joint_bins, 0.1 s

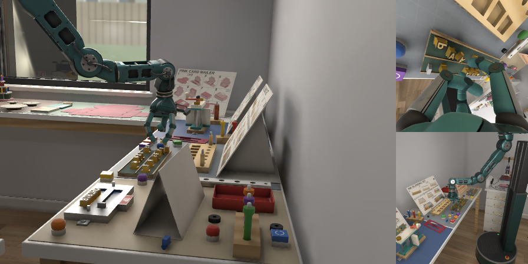R joints -12 31 63 12 -85 125, 524 65 70, -17 -39 -90, -36 -83 43, 33, tips 0 30 107, 19 11 153, -19 11 152. Torso joints 831. Base. Camera 282 -1251 372, 27 94 -20, 96 -27 4

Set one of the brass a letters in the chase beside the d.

126 132 117 128 135 128 56 128 128 128 128 128 128 128 128 128 128 128 128 128
